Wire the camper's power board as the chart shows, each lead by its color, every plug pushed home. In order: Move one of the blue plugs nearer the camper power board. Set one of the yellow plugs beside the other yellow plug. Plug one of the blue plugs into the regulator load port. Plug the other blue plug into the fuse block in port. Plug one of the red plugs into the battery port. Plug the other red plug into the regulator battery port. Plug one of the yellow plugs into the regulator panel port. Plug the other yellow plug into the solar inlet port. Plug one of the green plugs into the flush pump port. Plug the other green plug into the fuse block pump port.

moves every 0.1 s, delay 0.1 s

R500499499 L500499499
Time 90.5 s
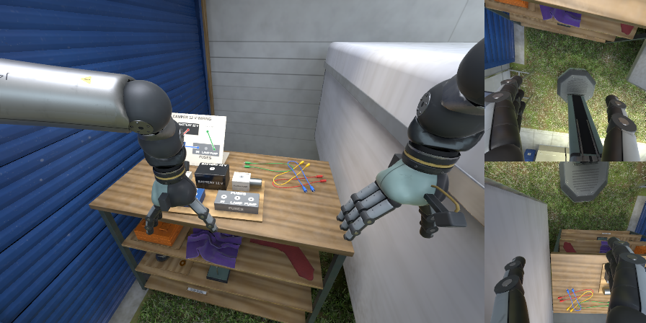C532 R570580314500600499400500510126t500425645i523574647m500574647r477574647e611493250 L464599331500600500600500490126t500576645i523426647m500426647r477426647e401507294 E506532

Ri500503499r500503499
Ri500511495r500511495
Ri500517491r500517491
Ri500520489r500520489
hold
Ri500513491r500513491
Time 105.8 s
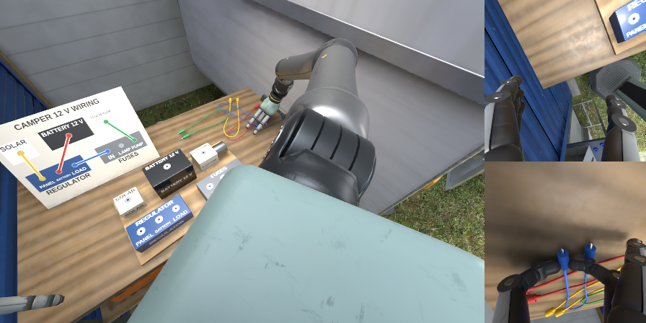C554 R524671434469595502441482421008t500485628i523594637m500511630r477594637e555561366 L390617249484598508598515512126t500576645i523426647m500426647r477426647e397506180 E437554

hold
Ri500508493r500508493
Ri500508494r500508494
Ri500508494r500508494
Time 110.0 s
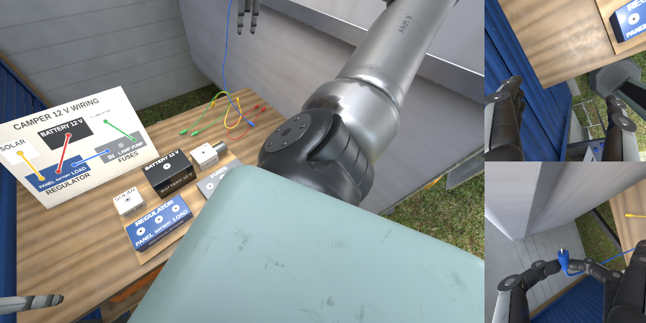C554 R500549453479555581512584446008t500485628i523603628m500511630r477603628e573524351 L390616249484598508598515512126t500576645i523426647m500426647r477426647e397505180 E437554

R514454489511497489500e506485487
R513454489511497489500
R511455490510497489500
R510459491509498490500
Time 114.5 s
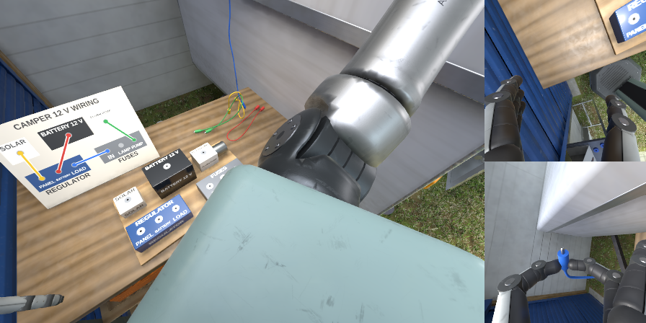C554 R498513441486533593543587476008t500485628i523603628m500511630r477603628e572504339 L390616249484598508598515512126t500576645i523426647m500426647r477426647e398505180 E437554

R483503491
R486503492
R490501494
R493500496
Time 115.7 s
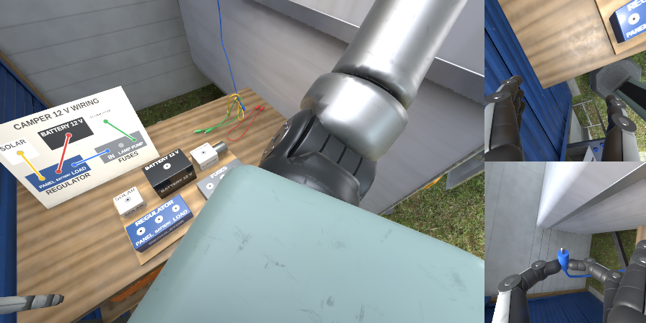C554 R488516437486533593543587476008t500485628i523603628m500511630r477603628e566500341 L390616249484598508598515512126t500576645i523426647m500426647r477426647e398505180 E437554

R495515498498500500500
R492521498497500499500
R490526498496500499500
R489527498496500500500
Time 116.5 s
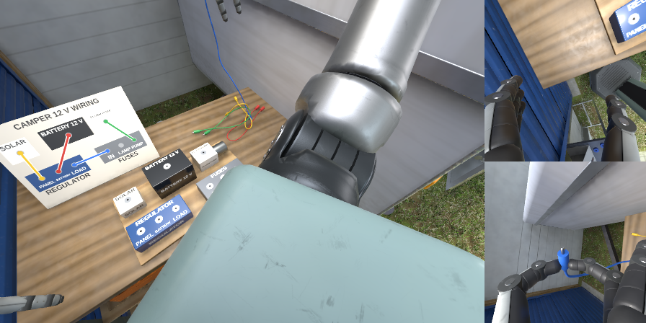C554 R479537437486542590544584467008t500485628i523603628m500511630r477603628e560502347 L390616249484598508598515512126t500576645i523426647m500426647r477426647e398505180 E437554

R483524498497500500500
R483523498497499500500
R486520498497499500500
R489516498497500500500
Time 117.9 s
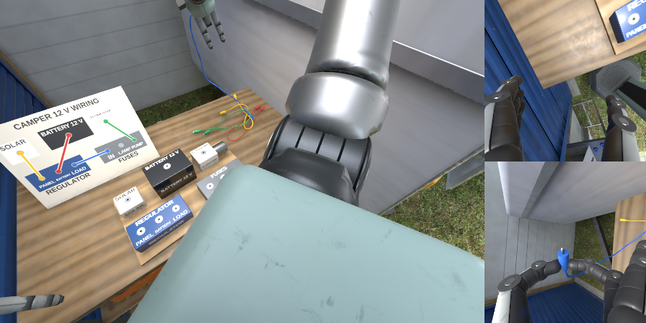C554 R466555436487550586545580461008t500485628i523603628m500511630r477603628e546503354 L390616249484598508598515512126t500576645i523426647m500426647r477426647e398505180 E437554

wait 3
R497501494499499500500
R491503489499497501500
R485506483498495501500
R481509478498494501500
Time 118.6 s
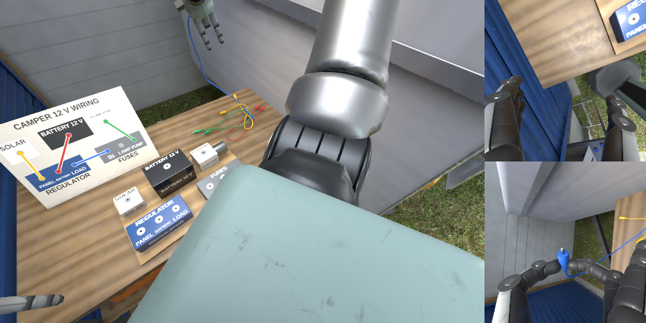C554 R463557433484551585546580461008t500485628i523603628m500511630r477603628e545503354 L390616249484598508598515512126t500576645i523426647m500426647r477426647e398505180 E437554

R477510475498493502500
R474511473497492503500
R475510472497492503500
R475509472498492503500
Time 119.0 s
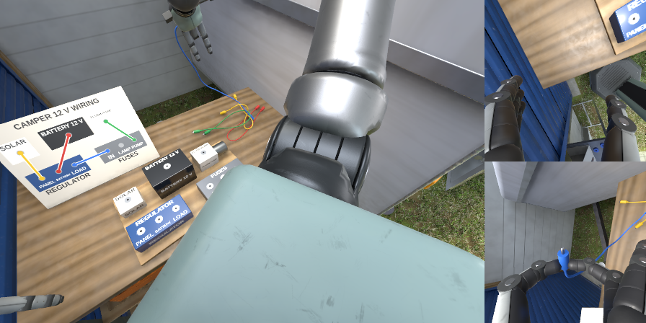C554 R454561424475553581547580463008t500485628i523603628m500511630r477603628e544503355 L390616249484598508598515512126t500576645i523426647m500426647r477426647e398505180 E437554

R473507472498491502500
R472504472498491503500
R473501472498491503500
R472498472499491503500
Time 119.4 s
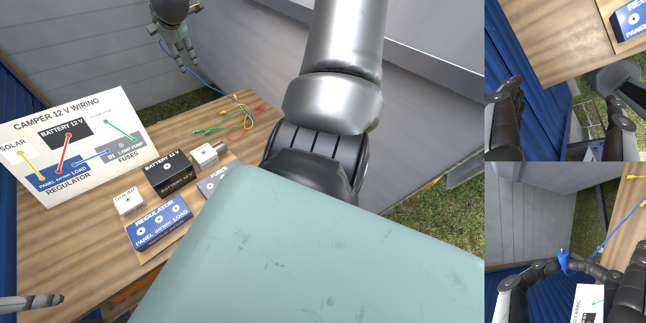C554 R442565413463554575549580466008t500485628i523603628m500511630r477603628e540502355 L390616249484598508598515512126t500576645i523426647m500426647r477426647e398505180 E437554

R473494473499492504500
R473490473499492504500
R474485474500491504500
R475481476500492503500
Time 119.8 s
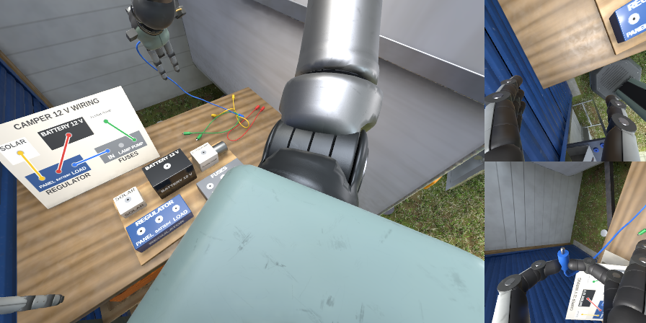C554 R430563401452553569548582470008t500485628i523603628m500511630r477603628e536500355 L390616249484598508598515512126t500576645i523426647m500426647r477426647e398505180 E437554

R480480480499494503500
R484480484500495503500
R488482487500496502500
R491485490500497501500
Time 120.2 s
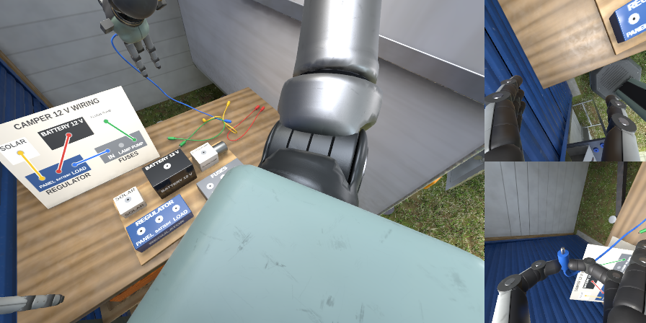C554 R419555392442551564547585475008t500485628i523603628m500511630r477603628e533496352 L390616249484598508598515512126t500576645i523426647m500426647r477426647e398505180 E437554

R494489493500497501500
R496492495
R498494496500499501500
R499496497
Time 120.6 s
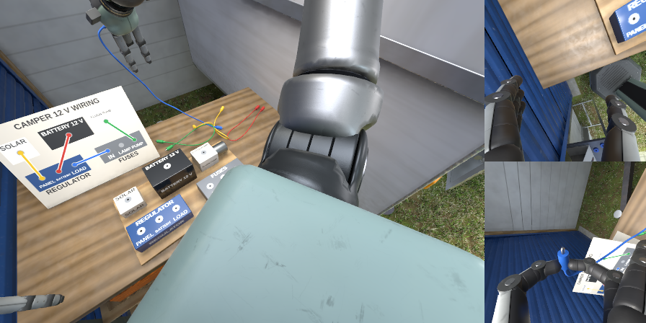C554 R416551390440551562547585477008t500485628i523603628m500511630r477603628e533495351 L390616249484598508598515512126t500576645i523426647m500426647r477426647e398505180 E437554

R500498497
hold
hold
hold
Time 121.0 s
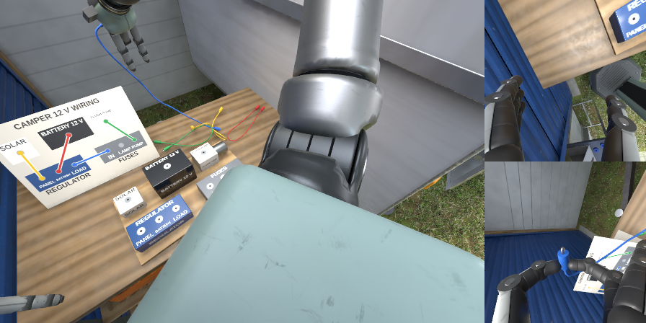C554 R416550389439550561547585477008t500485628i523603628m500511630r477603628e533495351 L390616249484598508598515512126t500576645i523426647m500426647r477426647e398505180 E437554

R506495502501501500500
R513491507503502501500
R520486512504503502500
R526482517505504502500
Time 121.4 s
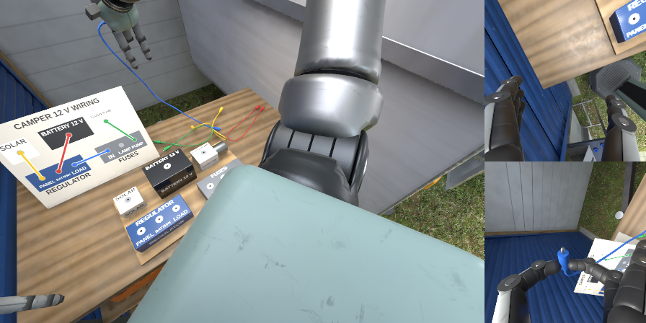C554 R419549391440549563546586478008t500485628i523603628m500511630r477603628e536496351 L391616249484598508598515512126t500576645i523426647m500426647r477426647e398505180 E437554

R531480520506505501500e522510503
R533478521507506502500
R533478521507506502500
R532478521507506501500
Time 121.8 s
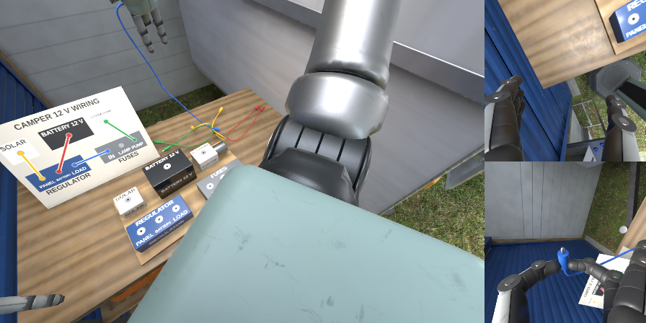C554 R431541400443542571543589482008t500485628i523603628m500511630r477603628e546501352 L390616249484598508598515512126t500576645i523426647m500426647r477426647e398505180 E437554

R532478521507506501500
R532479521507506501500
R533479521507507501500
R533479522507507501500
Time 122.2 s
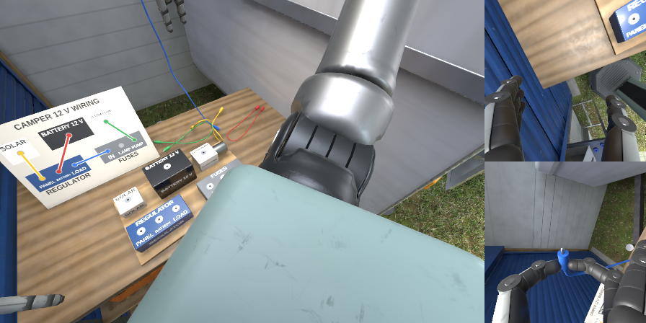C554 R445532411449533579540591488008t500485628i523603628m500511630r477603628e557507352 L390616249484598508598515512126t500576645i523426647m500426647r477426647e398505180 E437554

R533479522508508501500
R533479522508508500500
R533479521508508500500
R533480521507508500500
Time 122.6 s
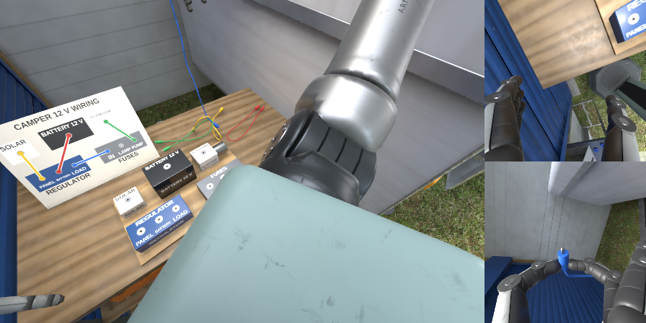C554 R459523421457523587538592494008t500485628i523603628m500511630r477603628e564513352 L390616249484598508598515512126t500576645i523426647m500426647r477426647e398505180 E437554

R533481522507508499500
R534482523507509499500
R535484523506509498500
R535485522505509498500
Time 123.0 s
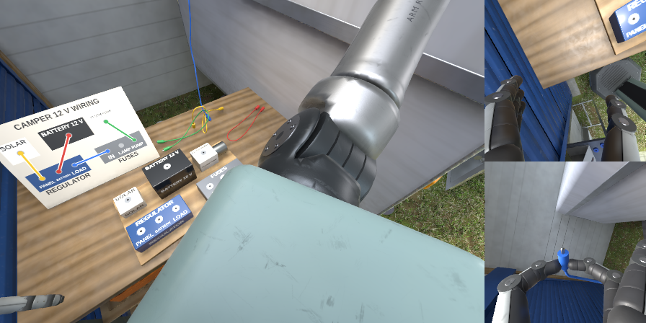C554 R475514434470513594539592499008t500485628i523603628m500511630r477603628e571516349 L390616249484598508598515512126t500576645i523426647m500426647r477426647e397506180 E437554

R536488522504510497500
R536491522503510497500
R535497524501509497500
R532505525500508497500
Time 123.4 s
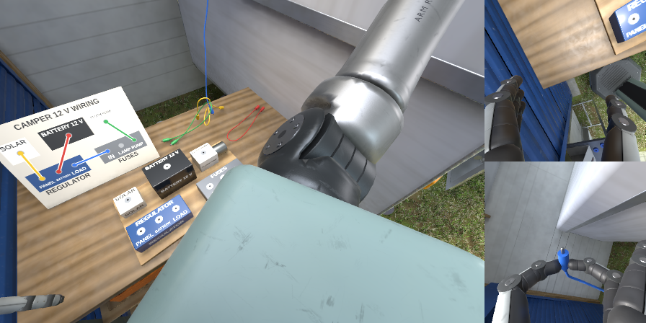C554 R491510445484510598543590498008t500485628i523603628m500511630r477603628e573515346 L390616249484598508598515512126t500576645i523426647m500426647r477426647e397506180 E437554

R525516525499506497500
R518527524497504498500
R511535520496502499500
R506537516495500500500
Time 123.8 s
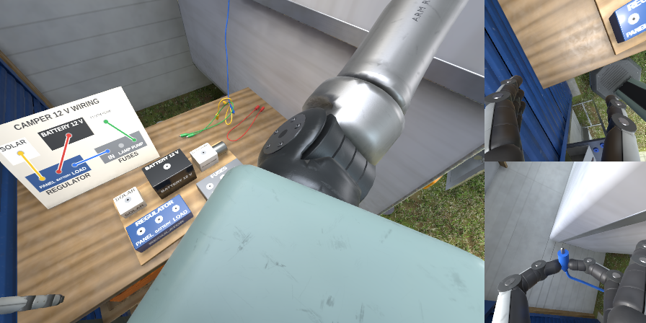C554 R500517455492513599546588493008t500485628i523603628m500511630r477603628e573516347 L390616249484598508598515512126t500576645i523426647m500426647r477426647e397506180 E437554

R504535510496500500500
R504531505496500500500
R503524502497500500500
R502519501498500500500
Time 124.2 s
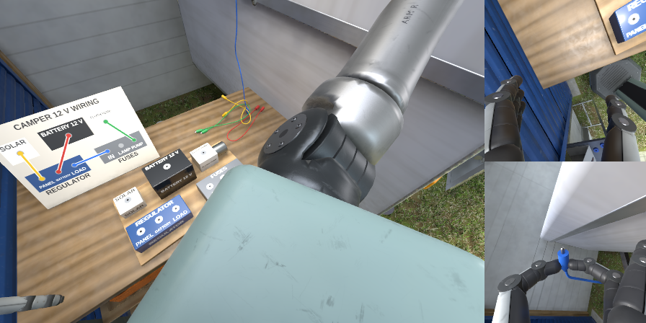C554 R502533461492519598547587487008t500485628i523603628m500511630r477603628e573519348 L390616249484598508598515512126t500576645i523426647m500426647r477426647e397506180 E437554

R502514501498500500500
R502509500
R501505499499500500500
R501502498
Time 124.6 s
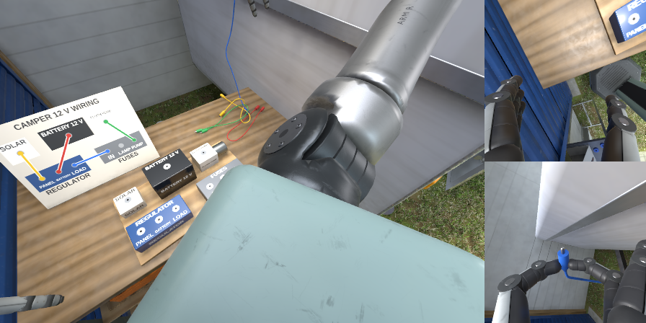C554 R503540462492522597547587484008t500485628i523603628m500511630r477603628e573520349 L390616249484598508598515512126t500576645i523426647m500426647r477426647e397506180 E437554

R501500498
hold
hold
hold
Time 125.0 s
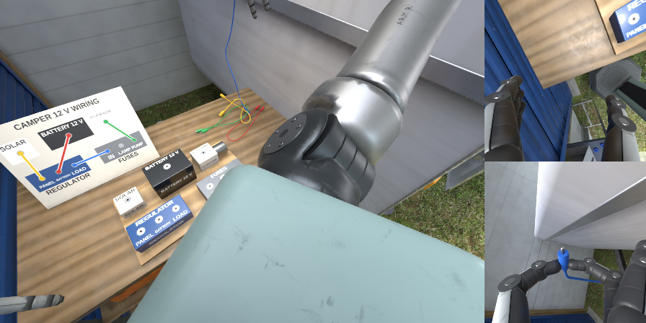C554 R503541462492522597547587484008t500485628i523603628m500511630r477603628e573520349 L390616249484598508598515512126t500576645i523426647m500426647r477426647e397506180 E437554

hold
R503501499499501504500
R506503500498503509500
R509506501497506515500
R512508502496508519500
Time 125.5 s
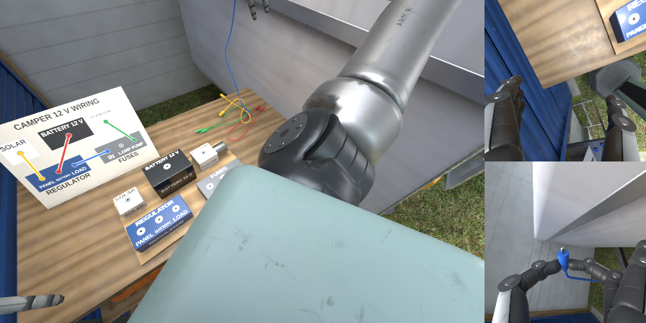C554 R504542463493524597541589481008t500485628i523603628m500511630r477603628e574521349 L390616249484598508598515512126t500576645i523426647m500426647r477426647e397506180 E437554

R514510502495509522500
R515510502495511524500
R515511501495512524500
R515513501495512524500
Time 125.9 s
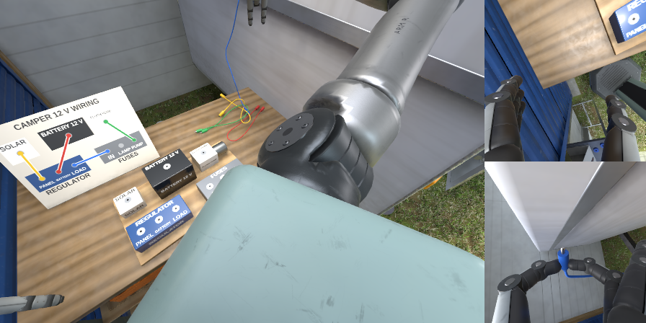C554 R511548465499530595502595470008t500485628i523603628m500511630r477603628e575528351 L390616249484598508598515512126t500576645i523426647m500426647r477426647e397506180 E437554

R514514499495512524500
R514516498495512523500
R515519495495513523500
R515521493495514523500
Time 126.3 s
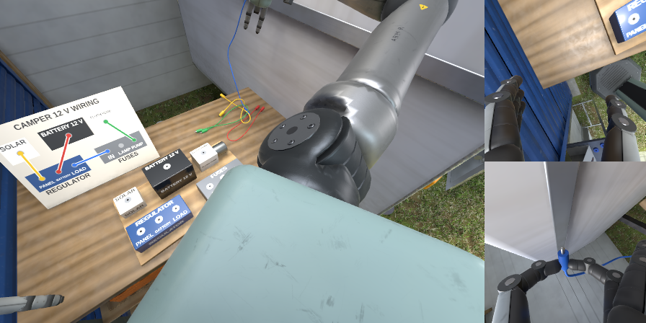C554 R516554465503537593467588466008t500485628i523603628m500511630r477603628e575531352 L390616249484598508598515512126t500576645i523426647m500426647r477426647e397506180 E437554

R514524490494514523500
R514528487493515524500
R514532483492516524500
R514534480492516523500
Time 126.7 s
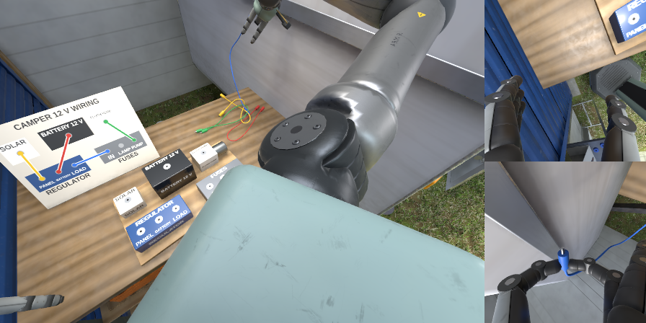C554 R523568461509549587428563471008t500485628i523603628m500511630r477603628e577534352 L390616249484598508598515512126t500576645i523426647m500426647r477426647e397506180 E437554

R514534478491516521500
R512534477489516519500e502508500
R511534475488516518500e502508500
R510533474488514516500e503506499
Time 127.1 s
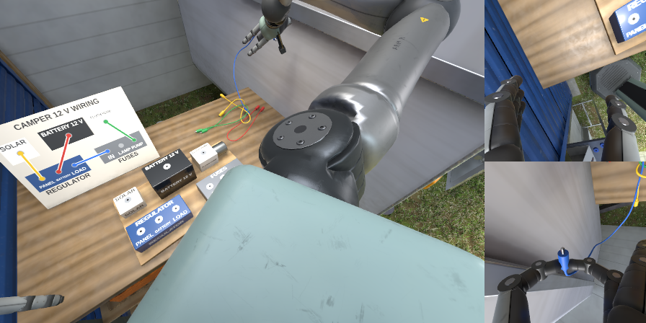C554 R529584451511564576407534485008t500485628i523603628m500511630r477603628e579537350 L390616249484598508598515512126t500576645i523426647m500426647r477426647e397506180 E437554

R510532473488513514500
R509532472488512512500e504495495
R508533472488511511500e503492495
R508533471489510510500
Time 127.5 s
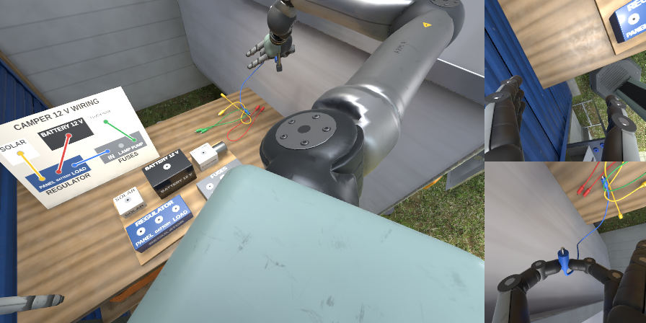C554 R532597441510577563401515498008t500485628i523603628m500511630r477603628e581537348 L390616249484598508598515512126t500576645i523426647m500426647r477426647e397506180 E437554

R507533471490509509500
R507533472491508508500
R507534472492507507500
R506533472493506506500
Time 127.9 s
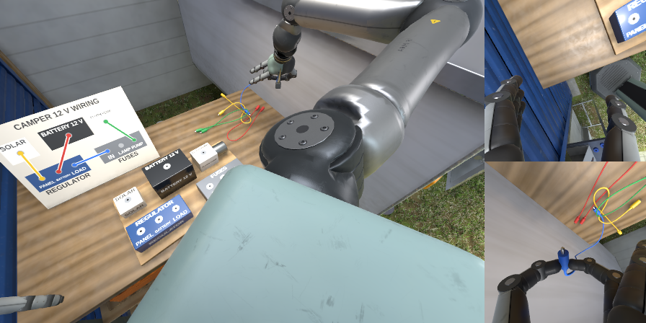C554 R536615427507587548401501512008t500485628i523603628m500511630r477603628e585535344 L390616249484598508598515512126t500576645i523426647m500426647r477426647e397506180 E437554

R505533472494504505500
R504534470494503505500
R503533471495502505500
R502534470495501505500e508505492
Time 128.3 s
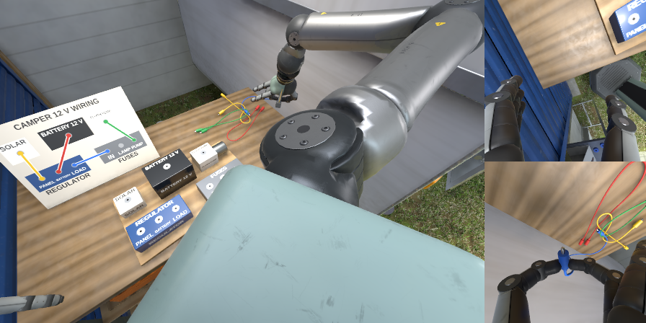C554 R538630415503592539402495519008t500485628i523603628m500511630r477603628e588536341 L390616249484598508598515512126t500576645i523426647m500426647r477426647e397506180 E437554

R500533471496499505500e507506493
R500533472497499505500e506506494
R500534471497499504500e504507497
R499534472497499504500
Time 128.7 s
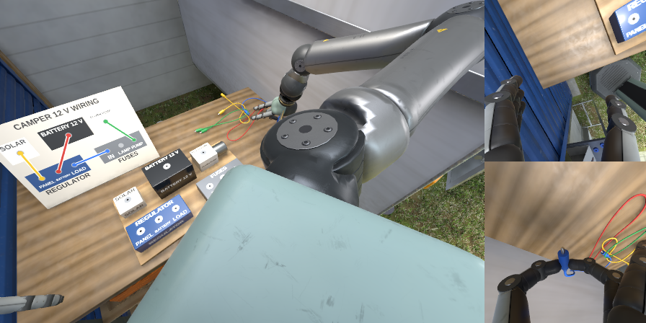C554 R538645403497594534402489519008t500485628i523603628m500511630r477603628e591539339 L390616249484598508598515512126t500576645i523426647m500426647r477426647e397505180 E437554

R498533474497499504500
R498531476497499504500
R499527480497499504500
R500522484498499503500
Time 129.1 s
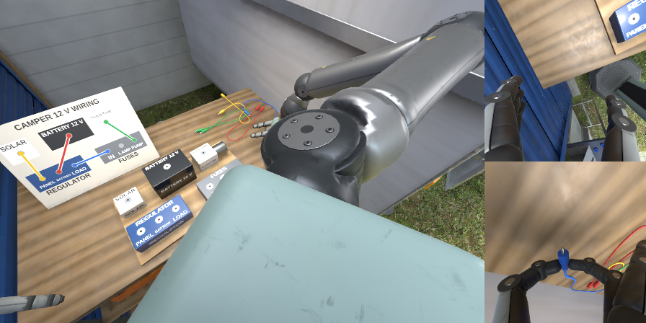C554 R537659393492595530403486519008t500485628i523603628m500511630r477603628e590541339 L390617249484598508598515512126t500576645i523426647m500426647r477426647e397506180 E437554

R500518490499499502500
R500514496e497508505
R500511499
R500508499
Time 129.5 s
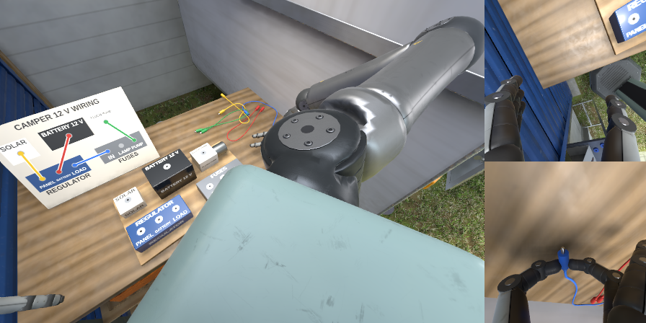C554 R537668389488595528403483518008t500485628i523603628m500511630r477603628e589544342 L390616249484598508598515512126t500576645i523426647m500426647r477426647e397506180 E437554

R500506499
R500503499
hold
hold
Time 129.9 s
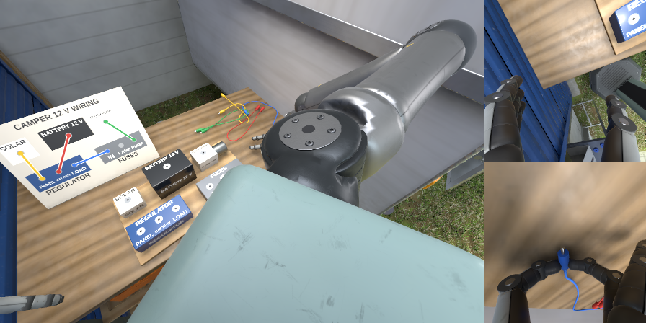C554 R537671389488595528403483518008t500485628i523603628m500511630r477603628e588545343 L390616249484598508598515512126t500576645i523426647m500426647r477426647e397506180 E437554

hold
hold
hold
R501499500
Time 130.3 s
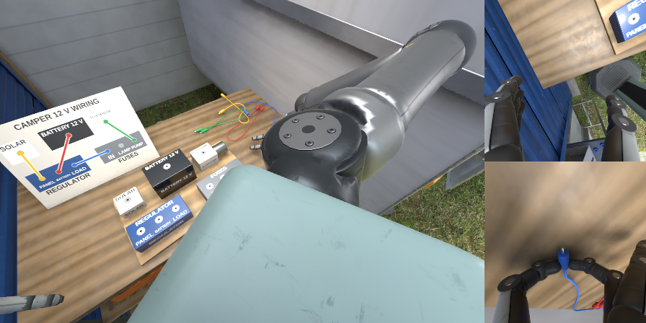C554 R537671389488595528403483518008t500485628i523603628m500511630r477603628e588544343 L390616249484598508598515512126t500576645i523426647m500426647r477426647e397506180 E437554

hold
R500499499
hold
hold
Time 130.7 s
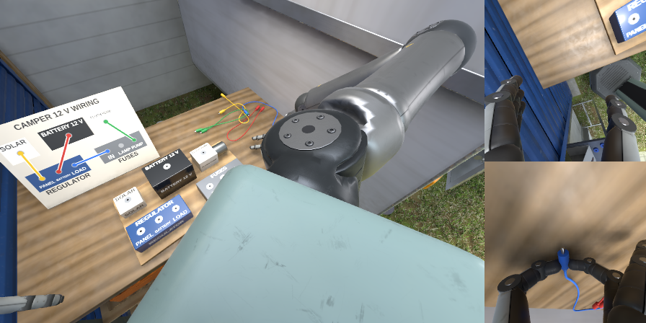C554 R537671389488595528403483518008t500485628i523603628m500511630r477603628e588545343 L390616249484598508598515512126t500576645i523426647m500426647r477426647e397506180 E437554

hold
hold
Rt500508495m500486492
Rt500501499m500497499
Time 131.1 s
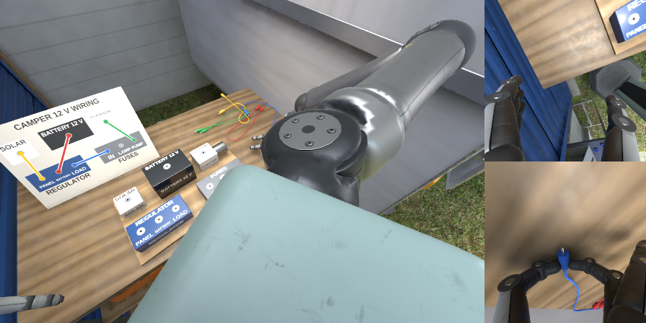C554 R537671389488595528403483518008t500485628i523603628m500511630r477603628e588545343 L390616249484598508598515512126t500576645i523426647m500426647r477426647e397506180 E437554

Rt500499500m500501500
hold
Rt500499500m500501500
Rt500499500m500501500
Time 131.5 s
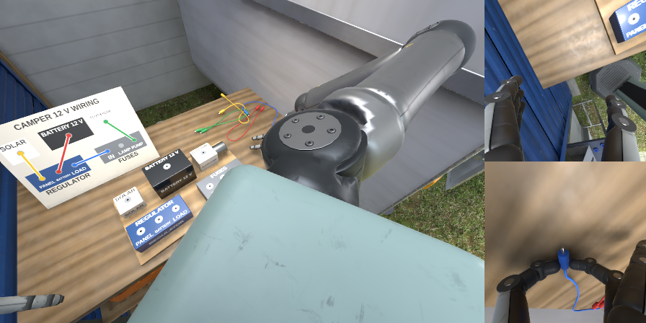C554 R537671389488595528403483518011t500484628i523603628m500513631r477603628e588545343 L390616249484598508598515512126t500576645i523426647m500426647r477426647e397506180 E437554

Rt500495500m500504500
Rt500492501m500508500
Rt500494500i500499500m500507499r500499500
Rt500498501m500504500
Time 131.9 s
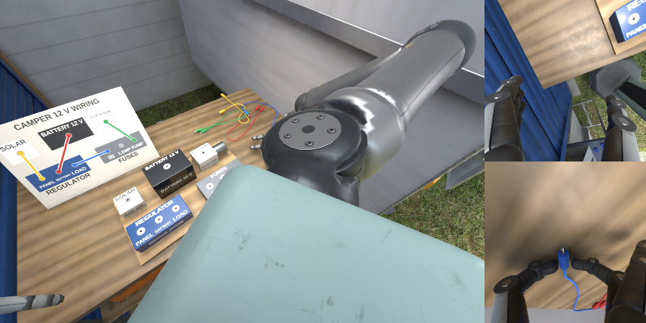C554 R537671389488595528403483518022t500479628i523603629m500519631r477603629e588545343 L390616249484598508598515512126t500576645i523426647m500426647r477426647e397506180 E437554

Rm500501500
Ri500501500r500501500
hold
R500499499
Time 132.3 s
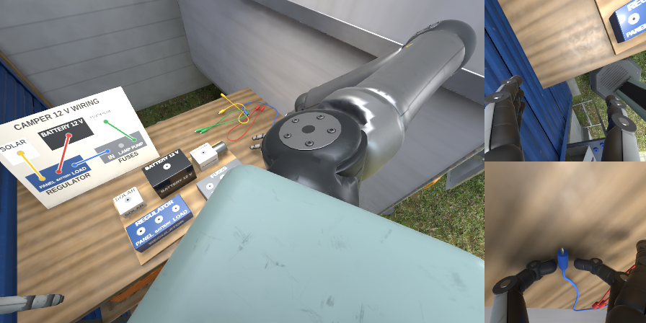C554 R537671389489595528403483518023t500479629i523603628m500520631r477603628e588544343 L390616249484598508598515512126t500576645i523426647m500426647r477426647e397506180 E437554

R500495499
R501485499
R501475500
R499465504500502501500
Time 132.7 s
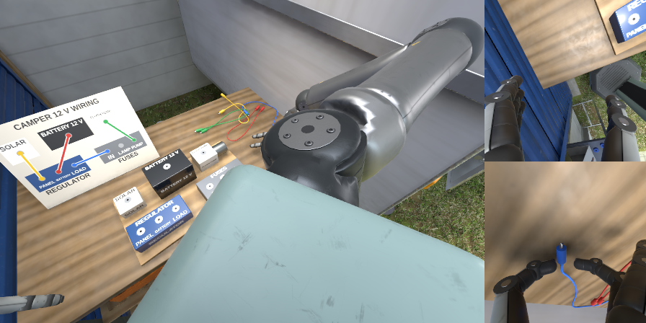C554 R537665389488595528403483518023t500479629i523603629m500520631r477603629e590542340 L390616249484598507598515512126t500576645i523426647m500426647r477426647e397506180 E437554

R497458508499504501500e509490486
R497453512499505501500e507490488
R495453516499506502500e503493494
R493456522498509502500
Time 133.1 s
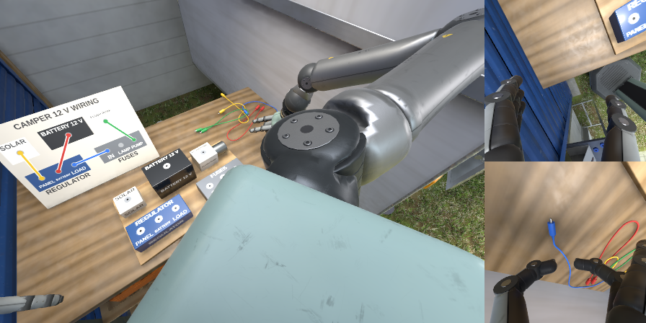C554 R535646395488595528405481525023t500479629i523603629m500520631r477603629e593538335 L390616249484598508598515512126t500576645i523426647m500426647r477426647e397506181 E437554

R491463529497512503500
R488473537496515504500
R486482542496517504500
R487491538496516503500
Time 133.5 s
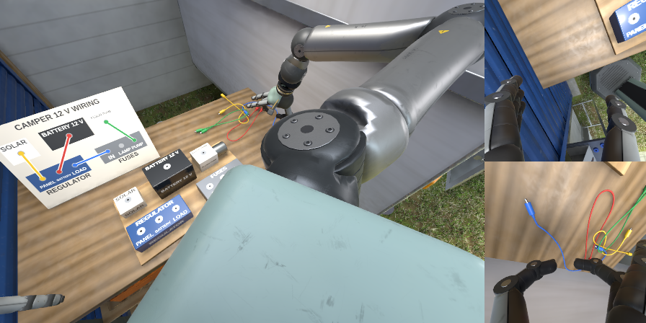C554 R530634408489596525412478543023t500479629i523603629m500520631r477603629e589538340 L390617249484598508598515512126t500576645i523426647m500426647r477426647e397506181 E437554

R489496533497514503500
R492503524498510502500
R496507514499506501500
R499504506500503501500
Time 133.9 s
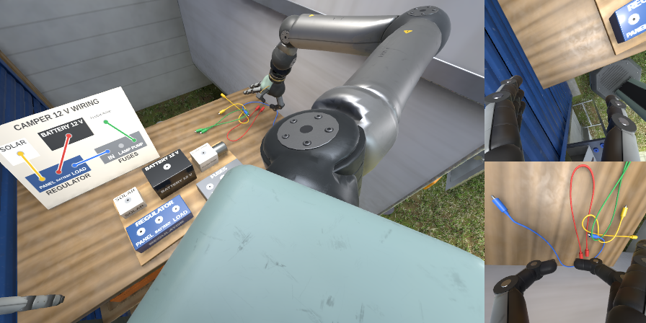C554 R526635421489597523423478559023t500479629i523603629m500520631r477603629e580542350 L390617249484598508598515512126t500576645i523426647m500426647r477426647e397506180 E437554

hold
hold
hold
B500499503
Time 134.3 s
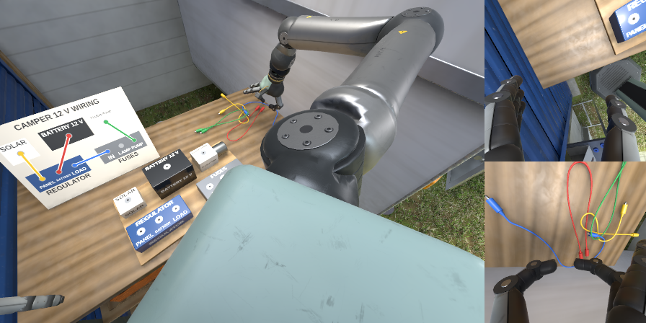C554 R526635423489597523424477561023t500479629i523603629m500520631r477603629e579543352 L390617249484598508598515512126t500576645i523426647m500426647r477426647e397506180 E437554

B499496515
B497491533
B495487549
B494485555
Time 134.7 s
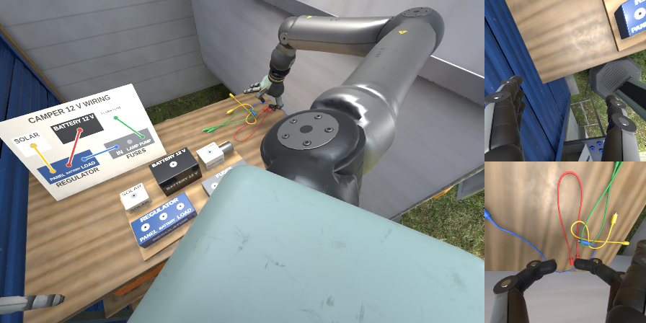C554 R526635423489597523424477560023t500479629i523603629m500520631r477603629e579543352 L390617249484598508598515512126t500576645i523426647m500426647r477426647e398506180 E437554

B495485554
B496488544
B498493528
hold
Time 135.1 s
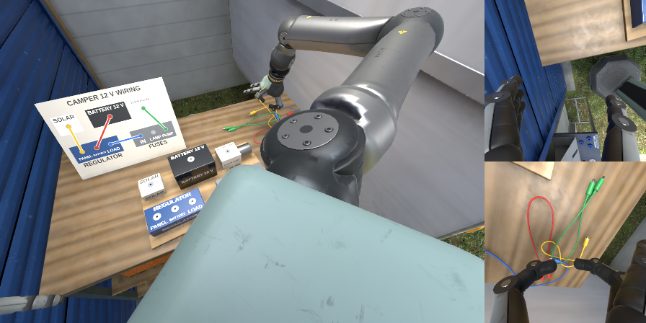C554 R525636422489597523424477560023t500479629i523603629m500520631r477603629e578543351 L390617249484598508598515512126t500576645i523426647m500426647r477426647e397506180 E437554

hold
hold
hold
hold
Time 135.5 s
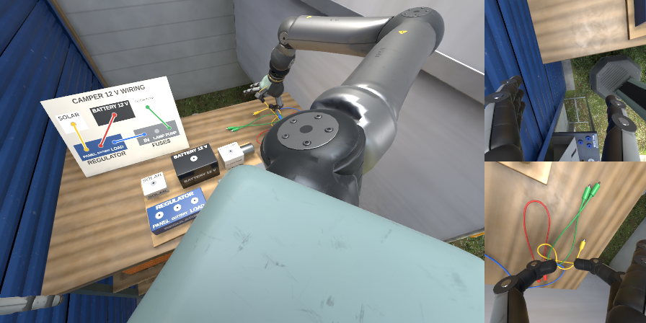C554 R526635423489597523424477560023t500479629i523603629m500520631r477603629e579543352 L390617249484598508598515512126t500576645i523426647m500426647r477426647e397506180 E437554

hold
hold
hold
R500499498
